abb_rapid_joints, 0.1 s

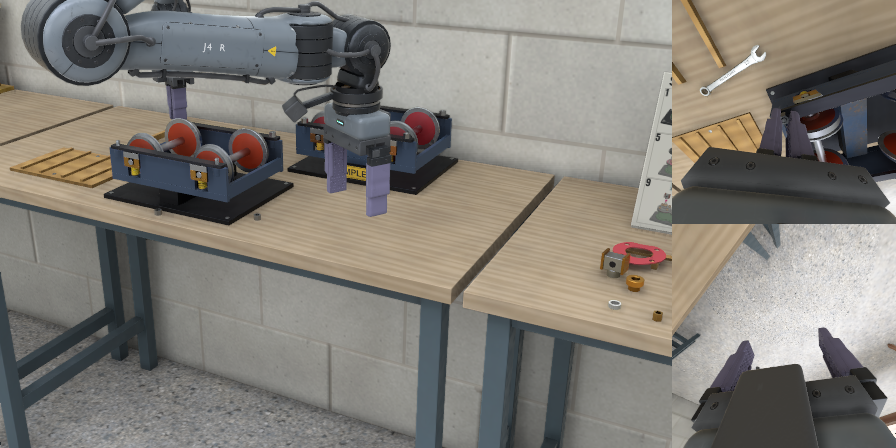R joints -50 1 -1 137 2 -87 -1, 159 -247 210, 0 0 -100, 0 -100 0, 94. L joints 23 86 -83 96 -30 -9 -84, 203 552 129, 0 0 -100, 2 -100 0, 12. Torso joints 697. Base. Camera -439 -1191 638, 47 79 -39, 86 -52 0
T_ROB_R: MoveAbsJ [-50.1,0.6,-0.7,137.2,2.3,-87.1,-1.2], vmax, fine, tool0;
T_ROB_R: g_MoveTo 94.0;
T_ROB_L: MoveAbsJ [23.0,86.3,-83.4,96.3,-30.0,-8.8,-84.5], vmax, fine, tool0;
T_ROB_L: g_MoveTo 12.1;
Set_torso [696.9];
Set_base [0.0,0.0,0.0];

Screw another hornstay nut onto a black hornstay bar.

T_ROB_R: MoveAbsJ [-50.0,0.6,-0.7,137.2,2.3,-87.1,-1.2], vmax, fine, tool0;
T_ROB_L: MoveAbsJ [23.3,86.1,-83.3,96.1,-30.4,-8.7,-112.0], vmax, fine, tool0;
T_ROB_L: g_MoveTo 9.1;
